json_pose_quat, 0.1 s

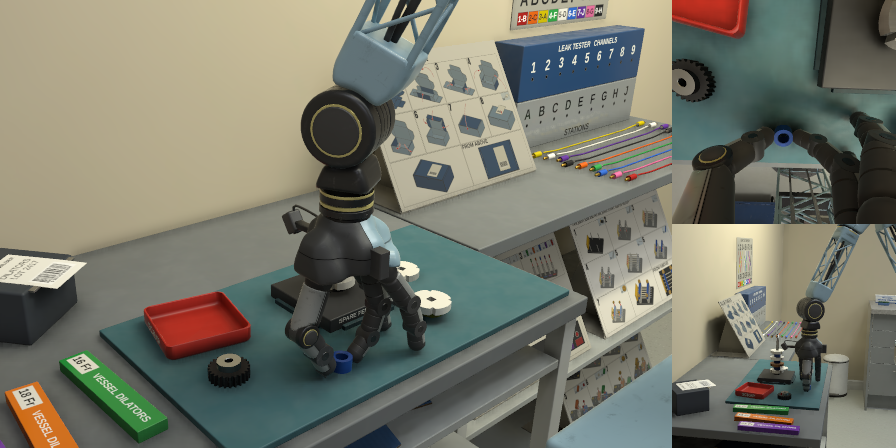R 504 142 33, 0 0 -100, -1 -100 0, 23, tips 0 -25 175, 30 95 177, 0 21 178, -30 95 176. Camera -60 639 505, 70 -60 -38, -65 -76 2
{"arm": {"position": [0.504, 0.142, 0.033], "rotation": [0.002, -1.000, 0.004, -0.001], "gripper": 0.023, "thumb": [0.000, -0.025, 0.175], "index": [0.030, 0.095, 0.177], "middle": [0.000, 0.021, 0.178], "ring": [-0.030, 0.095, 0.176]}}

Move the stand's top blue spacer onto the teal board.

{"arm": {"position": [0.504, 0.142, 0.035], "rotation": [0.002, -1.000, 0.004, 0.000], "gripper": 0.025, "thumb": [0.000, -0.026, 0.175], "index": [0.030, 0.096, 0.176], "middle": [0.000, 0.023, 0.178], "ring": [-0.030, 0.096, 0.175]}}
